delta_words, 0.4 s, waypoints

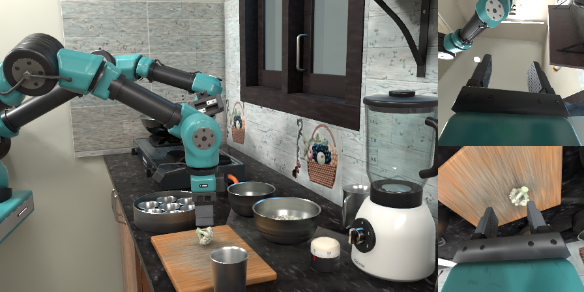R -43 364 983, 0 100 5, -7 -5 100, 56. L -38 145 1265, 7 -19 -98, 96 -26 11, 66. Camera 465, 0 20 98, 100 2 0

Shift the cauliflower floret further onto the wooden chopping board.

R right 2 down 9 away 19 tipnear 3 cw 21 open 21 L right 0
